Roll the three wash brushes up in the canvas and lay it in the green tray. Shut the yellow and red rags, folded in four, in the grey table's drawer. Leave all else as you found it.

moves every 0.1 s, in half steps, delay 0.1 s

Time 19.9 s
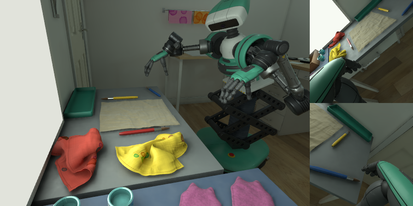C523 R505569519500600499402500482096t515488623i521606624m504606625r487607622l472604602e539544606 L581565423500600500598500517096t515512623i521394624m504394625r487393622l472396602e662576442

hold
R500494500 L500494500
R503480501e508502494 L503484501e498490501
R503464501499500503500e517496489 L503470501499500503500e499478503
R503452501e523482489 L503456501e500464504
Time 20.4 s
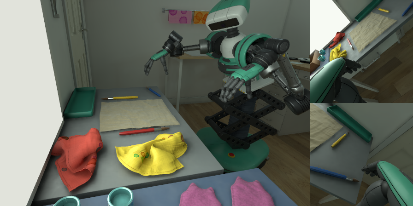C523 R505564519500600499402499482096t515488623i521606624m504606625r487607622l472604602e540544605 L581562423499600499598501517096t515512623i521394624m504394625r487393622l472396602e661574442

R503450501e525472488 L503448501e500454500
R502444499e525464488 L501444502e500448496
R500452500e524464490 L500452500e504450498
R500458500e523464493 L500458500e505454502
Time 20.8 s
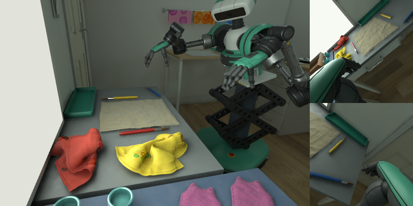C523 R505552519499600499402499482096t515488623i521606624m504606625r487607622l472604602e545537603 L581550423499600499598502517096t515512623i521394624m504394625r487393622l472396602e661564441

R501460502e522462496 L500458500e506454504
R503458501e522460496 L501458502e506454504
R500458500e522460494 L500458500e508452503
R500458500e522460494 L500458500e507454501
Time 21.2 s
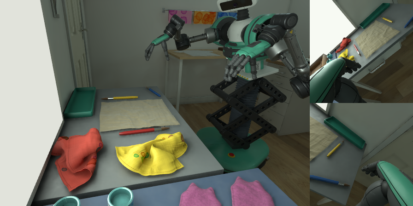C523 R505543519499600499402499482096t515488623i521606624m504606625r487607622l472604602e550528601 L581541423499600499598501517096t515512623i521394624m504394625r487393622l472396602e662554441

R500460500e522462494 L500458500e504454500
R500460500e521464492 L500458500e504456503
R500462500e521462492 L500460500e505456502
R500462500e521462492 L500460500e505456502
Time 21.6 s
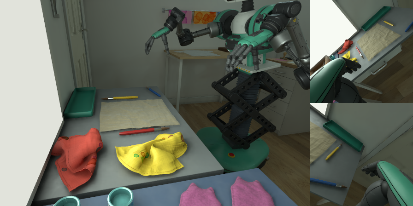C523 R505535519499600499402499482096t515488623i521606624m504606625r487607622l472604602e554520600 L581532423499600499598501517096t515512623i521394624m504394625r487393622l472396602e663544442

R498462501e520464490 L500460500e503456501
R498462501e522466489 L498460501e503456501
R500466500e522468487 L498464501e504456503
R500472500500500500500e523472489 L500470500e505460506
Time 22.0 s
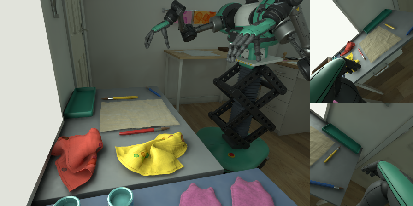C523 R505528519499600499402499482096t515488623i521606624m504606625r487607622l472604602e559513598 L581525423499600499598501517096t515512623i521394624m504394625r487393622l472396602e664535442

R500484500501500497500e521484488 L500480500501500497500e504472507
Re514500488
L498500501
hold
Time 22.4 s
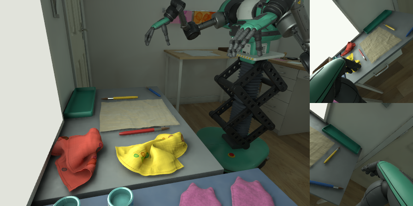C523 R505527519501600500402501482096t515488623i521606624m504606625r487607622l472604602e562512596 L581523423500600500598500517096t515512623i521394624m504394625r487393622l472396602e664531443

R499496498
hold
hold
B502503500
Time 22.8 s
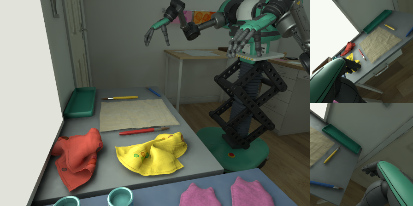C523 R505526519501600500402500482096t515488623i521606624m504606625r487607622l472604602e562512595 L581523423500600500598500517096t515512623i521394624m504394625r487393622l472396602e664531443

B507508501
B513514502
B518520502
R496502495 B523526502
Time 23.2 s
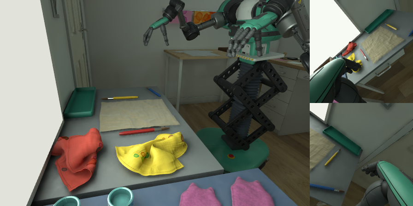C523 R502526513500600499402500482096t515488623i521606624m504606625r487607622l472604602e558512589 L578523417500600499598500518096t515512623i521394624m504394625r487393622l472396602e661531437

B528531503
B532536504
B535540504
B537543504
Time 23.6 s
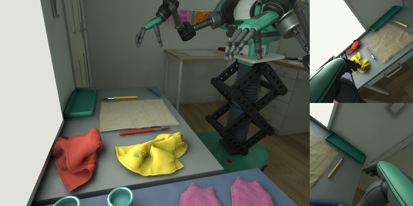C523 R490526492500600499402500480096t515488623i521606624m504606625r487607622l472604602e547512572 L568523397500600499598500519096t515512623i521394624m504394625r487393622l472396602e652531420

B540545505
B542547505
B543548505
B543549505
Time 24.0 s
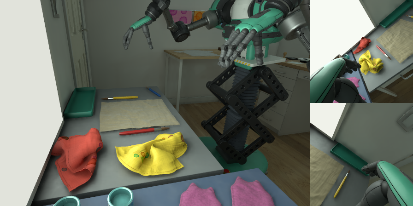C523 R479526470500600499402500479096t515488623i521606624m504606625r487607622l472604602e534512548 L558523376500600500598500520096t515512623i521394624m504394625r487393622l472396602e640531398

B543549505
B542548505
B540546505
B538543505
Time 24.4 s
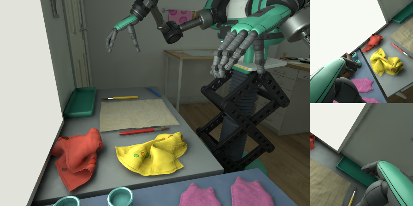C523 R466526444501600500403500478096t515488623i521606624m504606625r487607622l472604602e520512523 L546523351500600500598500522096t515512623i521394624m504394625r487393622l472396602e629531375

B535540504
B532536503
B528532503
B524527503
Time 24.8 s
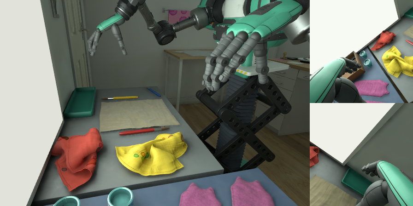C523 R457526424501600500403501477096t515488623i521606624m504606625r487607622l472604602e509512504 L538523332500600500597500523096t515512623i521394624m504394625r487393622l472396602e620531357

B519521503
B514515502
B508509501
hold
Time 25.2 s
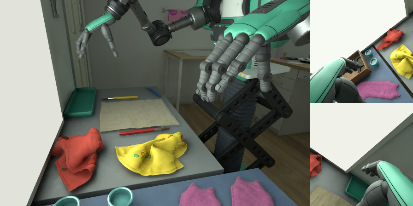C523 R452527415501600500403501476096t515488623i521606624m504606625r487607622l472604602e505512495 L534523323500600500597500523096t515512623i521394624m504394625r487393622l472396602e616531349

hold
hold
R501498502
hold
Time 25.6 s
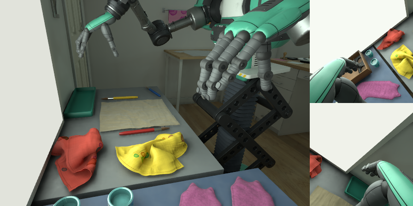C523 R453526416500600499403500476096t515488623i521606624m504606625r487607622l472604602e505512495 L534523324500600499597500523096t515512623i521394624m504394625r487393622l472396602e616531349

hold
hold
hold
R502504508500496500500t500503501i500497501m500497500r500497500l500498501 L495502509500504500500t500497501i500503501m500503500r500503500l500502501
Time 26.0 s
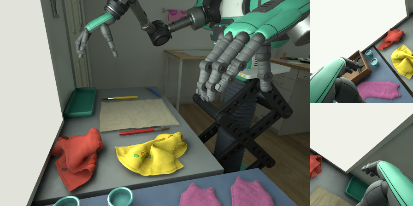C523 R453526416500600500403500476096t515488623i521606624m504606625r487607622l472604602e505512495 L534523324500600500597500523096t515512623i521394624m504394625r487393622l472396602e616531349

R503510514500490500500t500508501i500492501m500491500r500491500l500494503 L491508518500510500500t500492501i500508501m500509500r500509500l500506503
R502520528500480500500t500512501i500489501m500488500r500488500l500492504 L482516531500520500500t500488501i500511501m500512500r500512500l500508504
R503528538500474500500t500511500i500488500m500488500r500488500 L475520544500528500500t500489500i500512500m500512500r500512500
R506532544500468500500t500511500i500489500m500488500r500488500l500496502 L468524553500532500500t500489500i500511500m500512500r500512500l501504502
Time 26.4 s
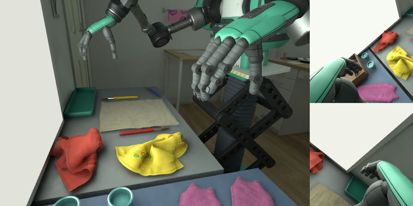C523 R453531422500600500408500462077t515501624i521592625m504593625r488593622l472596606e505515503 L530527331500600499600500507077t515499624i521408625m504407625r488407622l472404606e616532349

R505534547500466500500t500512500i500489500m500488500r500488500l501493503 L467526556500532500500t500488500i500511500m500512500r500512500l501507503
R505534547500466500500t500514500i500488500m500488500r500488500l501488503 L467526556500534500500t500486500i500512500m500512500r500512500l501512503
R505534547500468500500t500512500i500489500m500488500r500488500l501484502 L467526556501534502500t500488500i500511500m500512500r500512500l500509502
R505534547499468498500t500511500i500489500m500489500r500489500l500487500 L468526553501534502500t500489500i500511500m500511500r500511500l500510500
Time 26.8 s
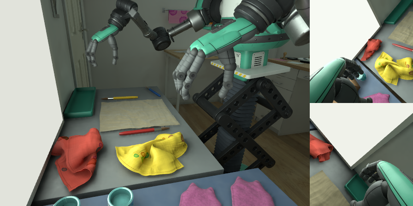C523 R454538431500600500420500440048t515515624i521578626m504578625r488578622l473581610e508521516 L523533343500600499599500483048t515485624i521422626m504422625r488422622l473415609e614532349

R505534547499466498500t500503500i500498500m500499500r500495500l500493500 L468526553501534502500t500497500i500502500m500501500r500506500l500509500
R507534546500466500500t501518497i500490499m500495499r500497500l500495500 L466526554500534500500t501482497i500510499m500505499r500504500l500509500
R505534547500466500500t500501500i500498500m500498500l500497500 L467528556502532499500t500499500i500502500m500502500l500502500
R505534547502466499500t500505499i500495499 L467526556503532501500t500493499i500506499m500504499r500501500l500503500
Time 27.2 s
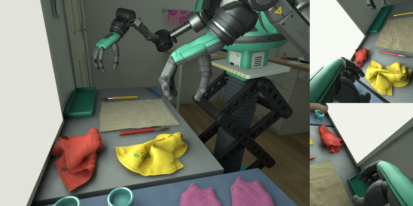C523 R455544440500600499434499424030t516527623i521570625m504573625r488574622l473575609e513523527 L517538353501600499593499462030t516473623i521430625m504427625r488427622l473424609e610531347

R505534547500468500500t499494501i500502500r500499500 L467526556501534502500t499506501i500498500m500501500
R505534547499468498500 L466526554501534502500l500502500
R505534547499466498500t500497501 L468526553500534500500
R504534545500466500500 L469526555501534502500
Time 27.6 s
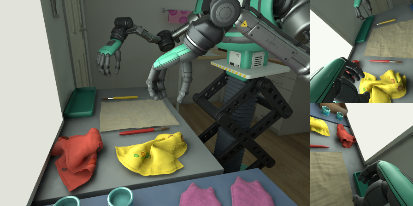C523 R456553451500600499457499410036t515521624i521572625m504573625r488573622l473575609e517524536 L509544366501600499578499438036t515479624i521428625m504428625r488427622l473425609e603530345

R504534545500466500500 L467526556501534502500
R507534546500466500500 L467528556501532502500
R505534547500466500500 L466526554500532500500
R505534547502466499500 L467526556500534500500
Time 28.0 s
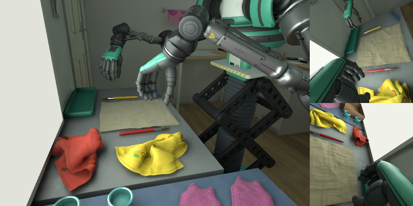C523 R458559459500600499477499403037t515521625i521572625m504573625r488573622l473575609e520524541 L503549376500600499564499423036t515479624i521428625m504428625r488427622l473425609e593532346

R503534547502468499500 L467526556501534502500
R505534547500468500500 L467526556503534501500
R507534546500466500500 L468526553500534500500
R506532544500466500500 L470524553500532500500
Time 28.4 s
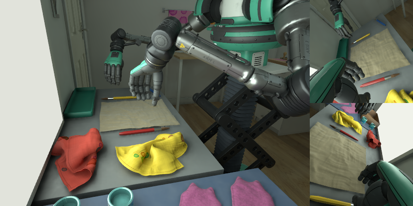C523 R459566469500600500501500400037t515521625i521572625m504573625r488573622l473575609e521524544 L496555388500600500542499409036t515479624i521428625m504428625r488427622l473425609e580534350

R504530540500470500500 L471522550501530502500
R502522532500478500500 L478518537501522502500
R503514521502486499500 L487512524500514500500
R503506510502492499500 L495504512500506500500
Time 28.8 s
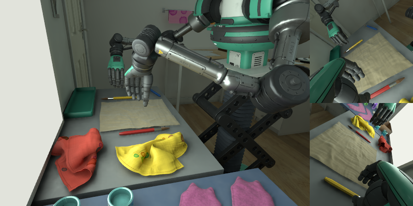C523 R459572476500600500518500402037t515521625i521572625m504573625r488573622l473575609e521524544 L492559396500600500527499404036t515479624i521428625m504428625r488427622l473425609e572535355

hold
hold
hold
R500510496
R499526494
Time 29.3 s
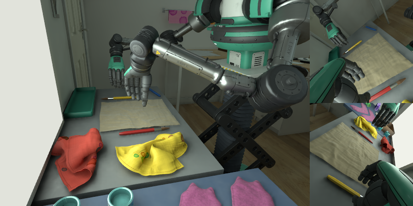C523 R459572476500600500519500402037t515521625i521572625m504573625r488573622l473575609e521524543 L491559397500600500526500403036t515479624i521428625m504428625r488427622l473425609e572535355

R502548490
R502562490500498500500
R503556492
R501538497e502506495
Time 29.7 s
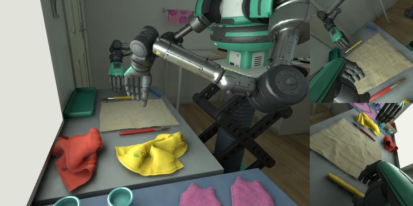C523 R460584474500600500520500402037t515521625i521572625m504573625r488573622l473575609e522527540 L491559396500600500526500403036t515479624i521428625m504428625r488427622l473425609e572535355

R500518500
hold
hold
hold
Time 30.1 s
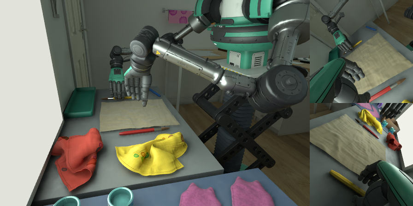C523 R460586474500600500520500402036t515521625i521572625m504573625r488573622l473575609e522527540 L491559396500600500526500403036t515479624i521428625m504428625r488427622l473425609e572535355

hold
R500502500
R500504500
R502506499
R502506499
R500504500
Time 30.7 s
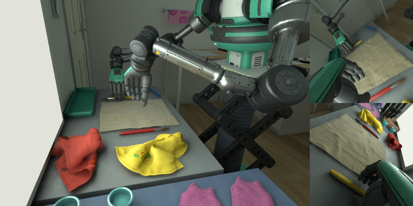C523 R460587474500600500520500402036t515521625i521572625m504573625r488573622l473575609e522528539 L491559396500600500526500403036t515479624i521428625m504428625r488427622l473425609e572535355

R500504500
R500504500
R500504500
R500500500
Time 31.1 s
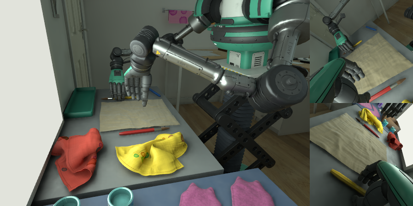C523 R460588474500600500520500402036t515521625i521572625m504573625r488573622l473575609e522528539 L492559397500600500526500403036t515479624i521428625m504428625r488427622l473425609e572535355

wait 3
Rm500499500
hold
Rt500503500i500499500m500498500r500498500l500498500
Rt500506500i500496500m500495500r500495500l500495500
Rr500495500
Rt500506500i500496500m500495500r500495500l500495500
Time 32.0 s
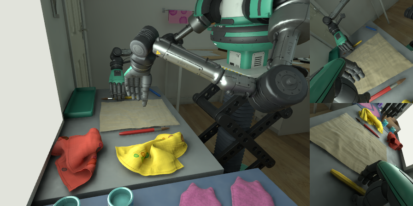C523 R460588474500600500520500402028t515526625i521569625m504568625r488568622l473570609e522528539 L492559397500600500526500403036t515479624i521428625m504428625r488427622l473425609e572535355

Rt500505500i500496500m500495500r500495500l500495500
Rt500505500i500496500m500495500r500495500l500495500
R500500500t500505499i500496500m500495500r500495500l500495500
Rt500506499i500496500m500495500r500495500l500495500
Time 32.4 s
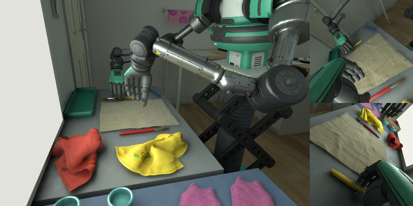C523 R460588474500600500520500402019t515530625i521565625m504563625r488563622l473565609e522528539 L492559397500600500526500403036t515479624i521428625m504428625r488427622l473425609e572535355

Rt500505500i500496500m500495500r500495500l500495500
Ri500496500m500495500r500495500l500495500
Rt500501500i500496500m500497500r500495500l500495500
Rt500499500i500496500m500500499r500495500l500495500
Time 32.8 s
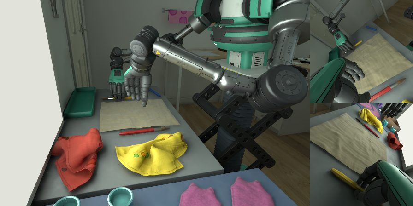C523 R460588474500600500520500402011t515533625i521560625m504558626r488557622l472559609e522528539 L492559396500600500526500403036t515479624i521428625m504428625r488427622l473425609e572535355

Ri500495500r500494500l500495500
Ri500495500r500499500l500496500
Rt500506498i500499499m500498500r500499499l500499500
Rt500512497i500498499m500497500
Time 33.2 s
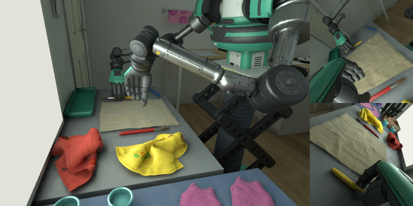C523 R460588474500600500520500402011t515532625i521558626m504558625r487554622l472554609e522528539 L492559396500600500526500403036t515479624i521428625m504428625r488427622l473425609e572535355

Rt501517495i500496498m500496499r500498499
Rt501514496i499494498
Ri499493497m500496498
Ri499492497
